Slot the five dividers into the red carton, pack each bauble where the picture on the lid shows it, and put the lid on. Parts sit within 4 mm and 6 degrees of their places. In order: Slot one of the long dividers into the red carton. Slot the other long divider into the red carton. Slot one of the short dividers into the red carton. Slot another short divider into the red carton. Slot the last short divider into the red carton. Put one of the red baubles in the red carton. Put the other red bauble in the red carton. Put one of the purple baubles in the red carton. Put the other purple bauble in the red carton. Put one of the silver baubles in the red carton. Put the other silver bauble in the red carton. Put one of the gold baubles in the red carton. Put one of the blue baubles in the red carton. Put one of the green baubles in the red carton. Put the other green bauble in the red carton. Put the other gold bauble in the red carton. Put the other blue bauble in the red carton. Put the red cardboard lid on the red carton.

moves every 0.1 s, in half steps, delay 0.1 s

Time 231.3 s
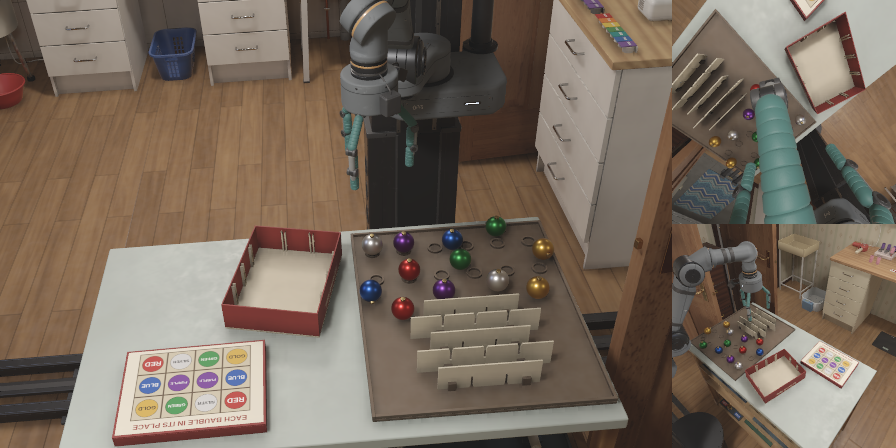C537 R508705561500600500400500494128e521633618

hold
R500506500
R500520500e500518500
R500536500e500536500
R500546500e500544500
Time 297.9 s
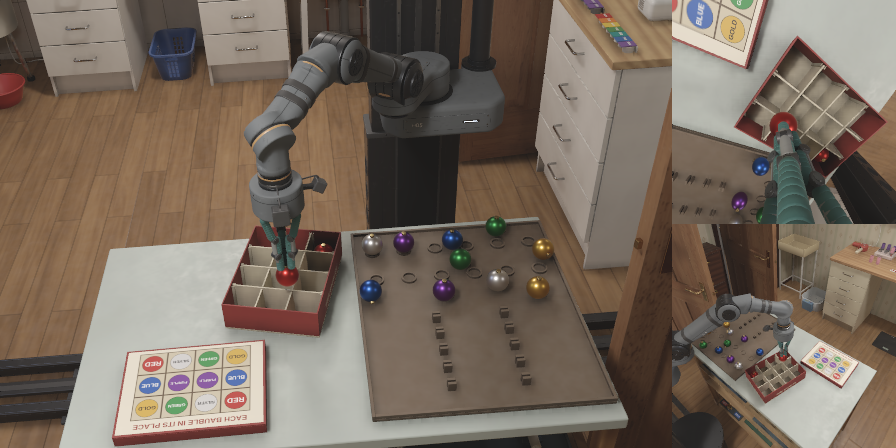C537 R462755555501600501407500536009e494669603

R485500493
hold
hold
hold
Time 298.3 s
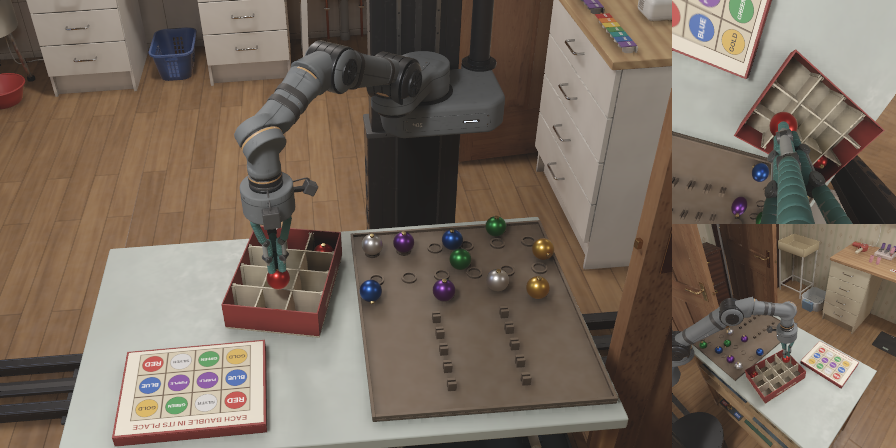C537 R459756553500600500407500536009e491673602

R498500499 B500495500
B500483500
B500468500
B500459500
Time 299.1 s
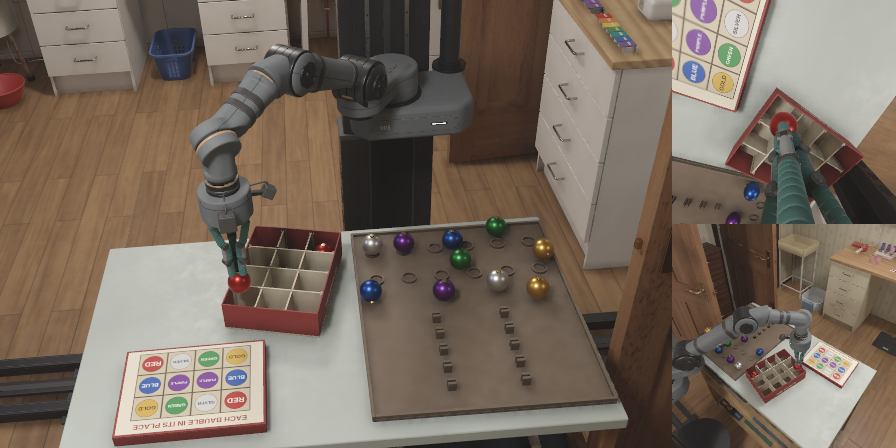C537 R439756552501600500407501536009e472673600

hold
hold
R494502501
hold
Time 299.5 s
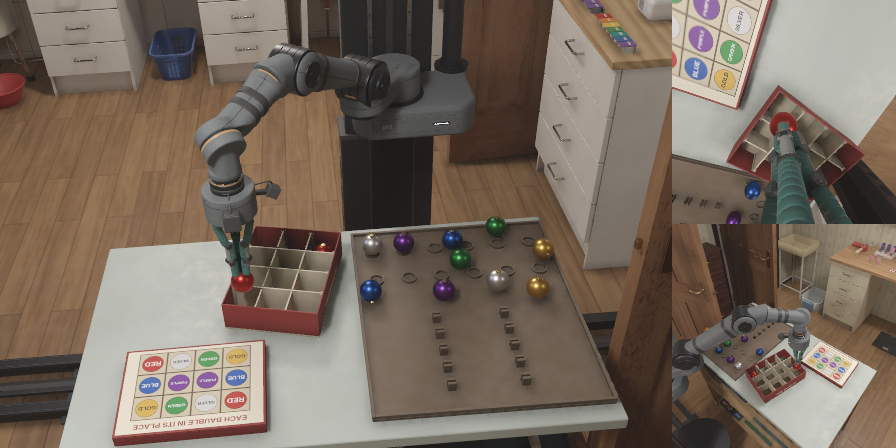C537 R441756552500600500407500536009e473673600

hold
hold
hold
R497522500
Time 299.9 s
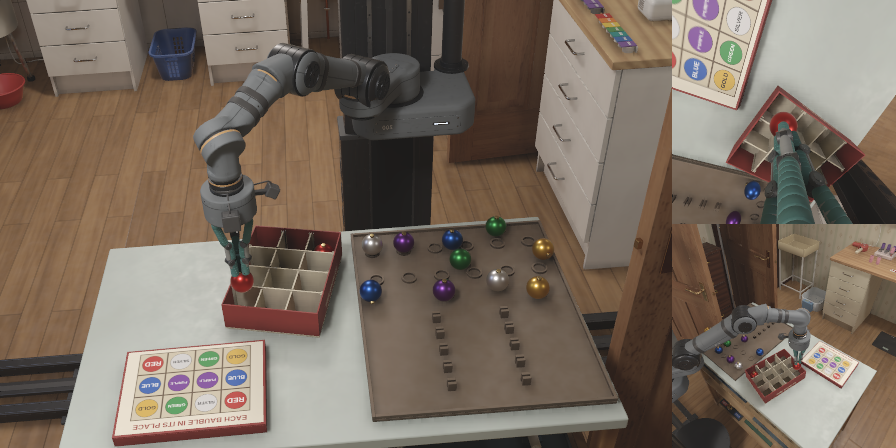C537 R441756552500600500407500536009e473673600

R494544501
R496558499
R498558499
R500552500
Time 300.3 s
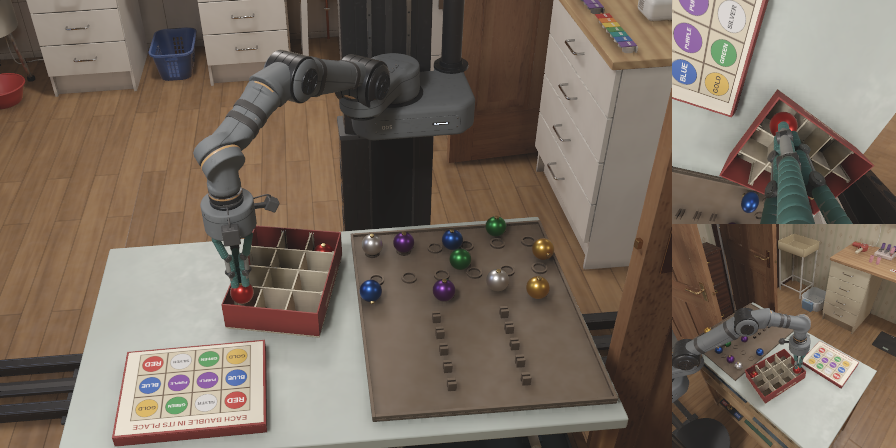C537 R440765552500600500407500536009e472676599

R500542500
R500532500
R500522500
hold
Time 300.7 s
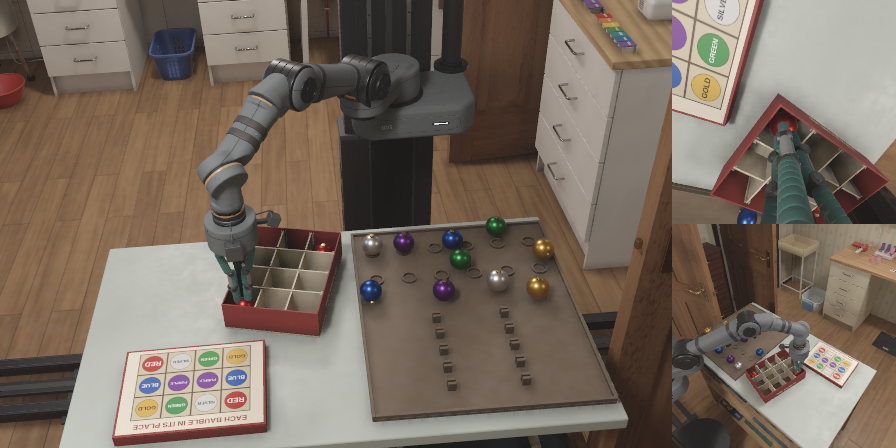C537 R440774552500600500407500536009e471679598

R500502500
hold
hold
R500500500500500500513
hold
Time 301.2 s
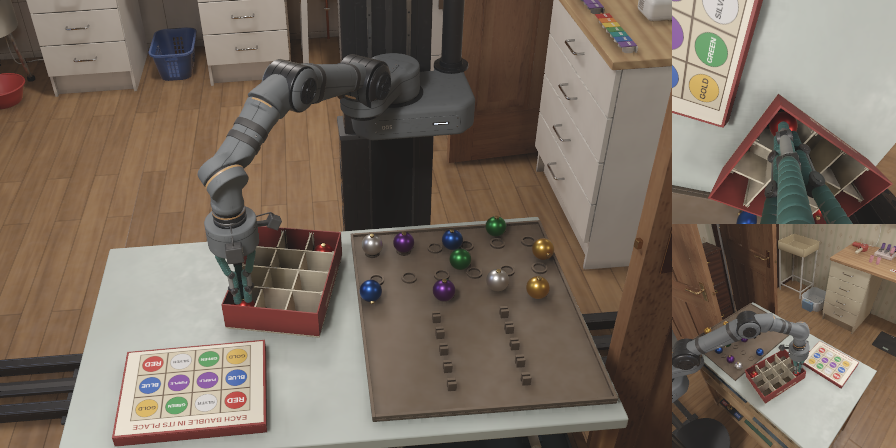C537 R440774552500600500407500536009e471680597

hold
hold
hold
hold
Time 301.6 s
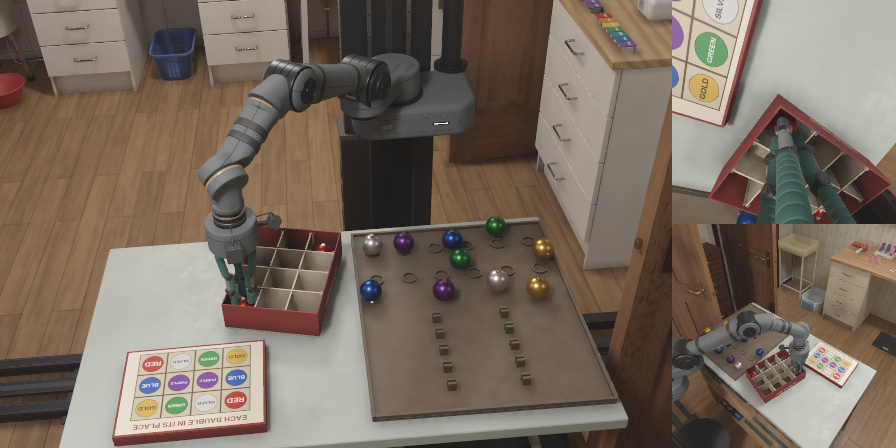C537 R440774552500600500407500536022e471680597

R500486500
R502462501
R517450508500498500500
R543454523500494500500
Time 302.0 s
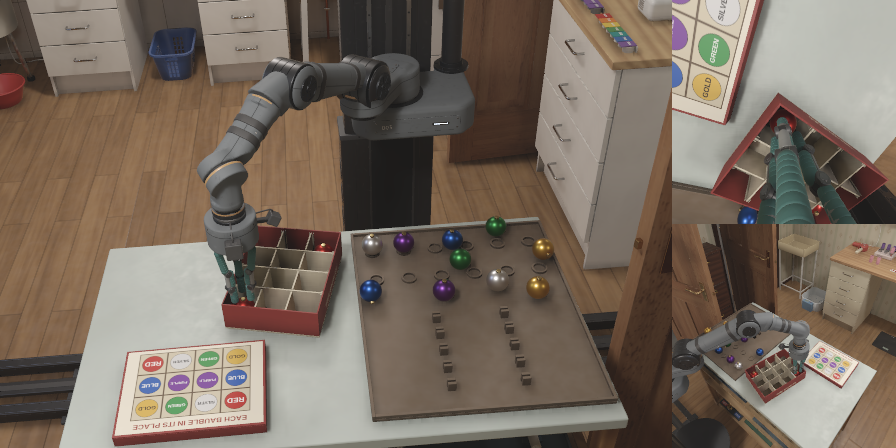C537 R440771552500600500407500536022e471678598

R568468539500490500500
R584482549502488501500
R591492552503488500500
R591498552501488498500
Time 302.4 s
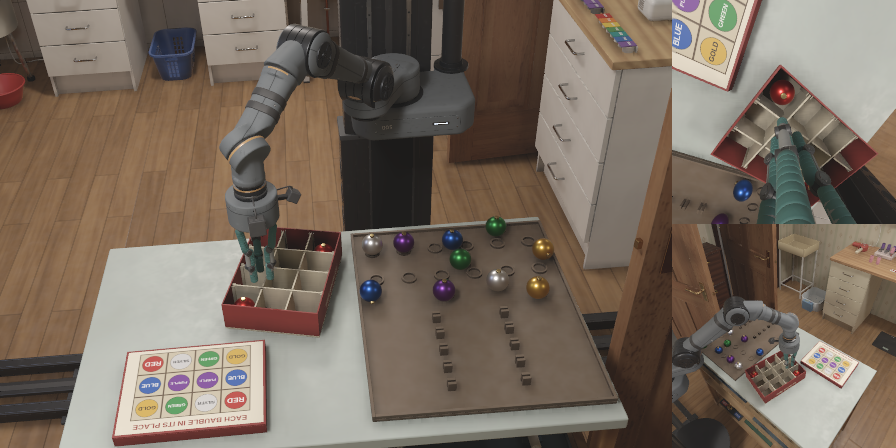C537 R453763559499600499404500529022e481662604

R590500553501488498500
R592500555503488500500
R593502553504488498500
R594504551502488497500
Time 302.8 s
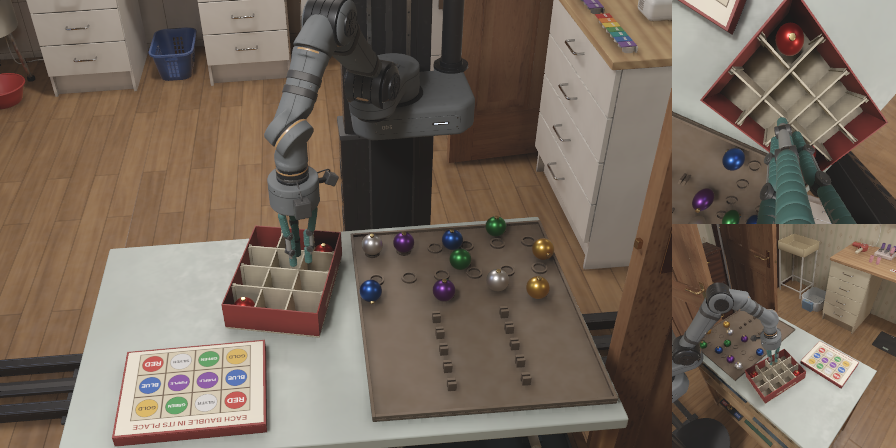C537 R472763570499600499402499521022e493651611

R591504552501488498500
R590502553501488498500
R591502552503488500500
R591502552503488500500
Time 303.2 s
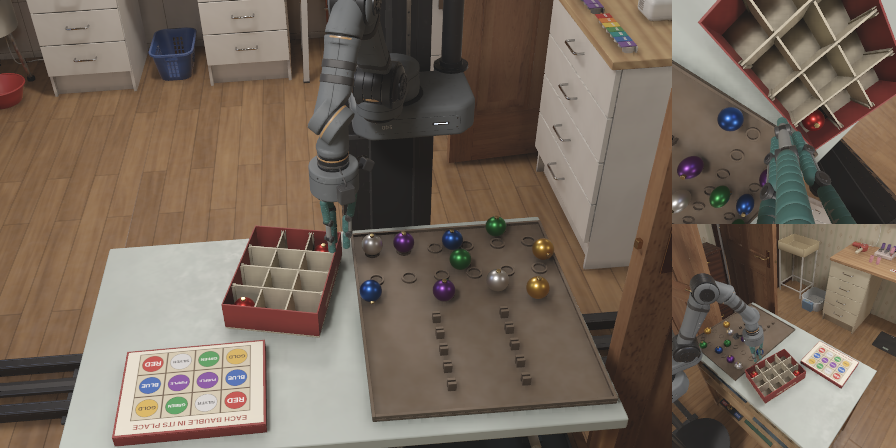C537 R492764581500600499401500512022e505644617

R590506551501488498500
R587508551501488498500
R573508543501490498500
R549506528501492498500
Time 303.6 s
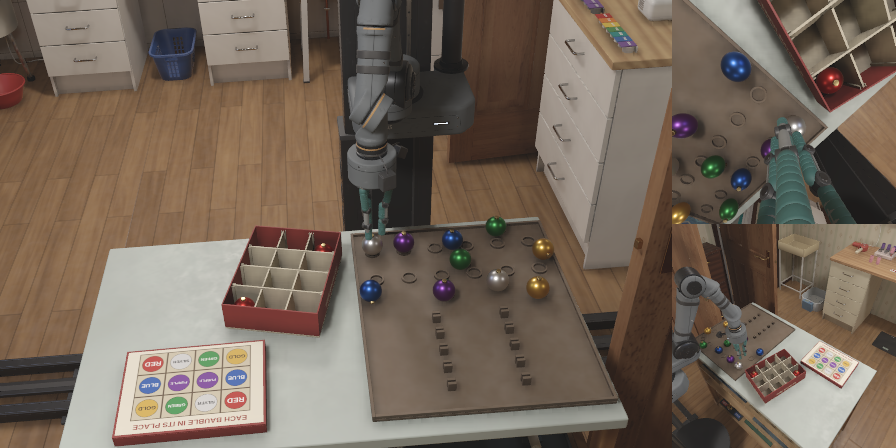C537 R511765592500600499400500503022e518641622

R532504517e536500502
R529504515501496498500e549502502
R534506518503496500500e551504506
R537506521502494501500e547504511
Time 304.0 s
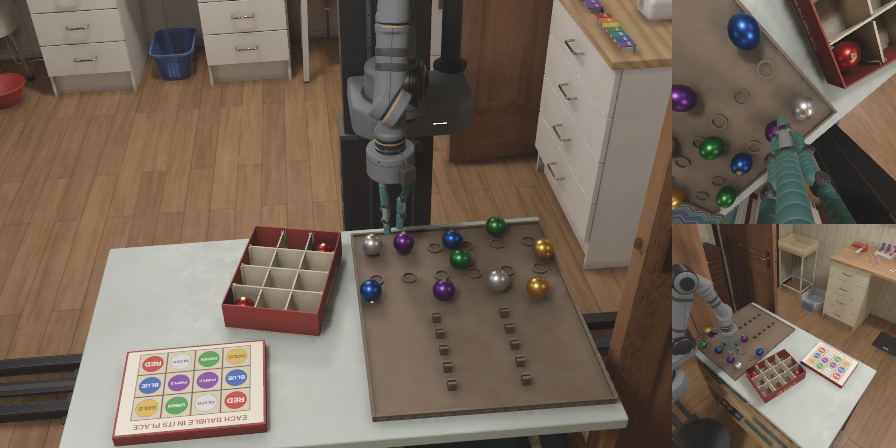C537 R520766597501600499400501498022e526640624

R528504519e539502512
R514502511500498500500e521500506
hold
hold
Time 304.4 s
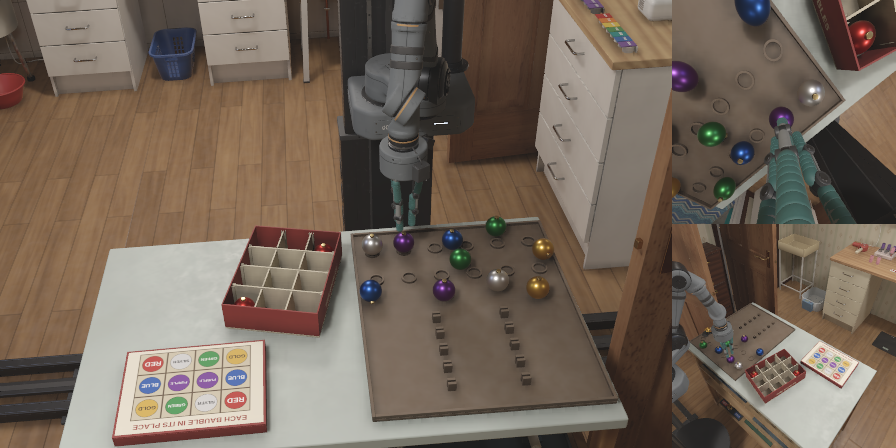C537 R526767601500600500400500496022e534640626

hold
hold
R500480500
R500460500e517488543
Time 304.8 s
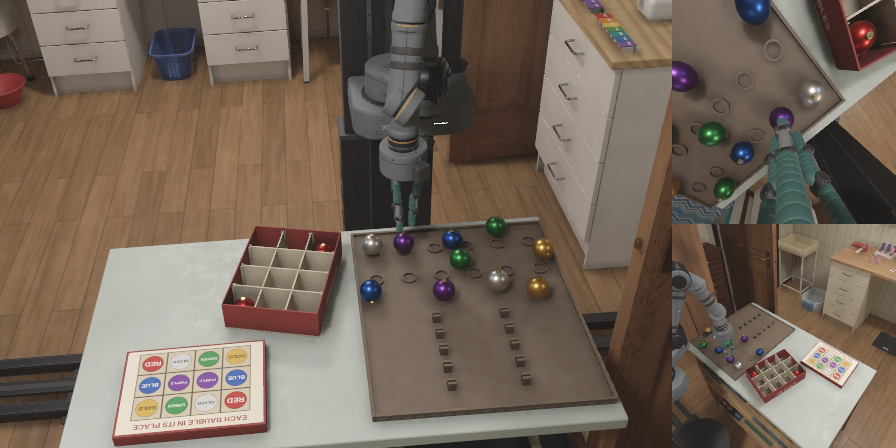C537 R526767600501600500400501496022e534641626

R500448500e526486552
R502448501e524488548
R501454498
R498464499
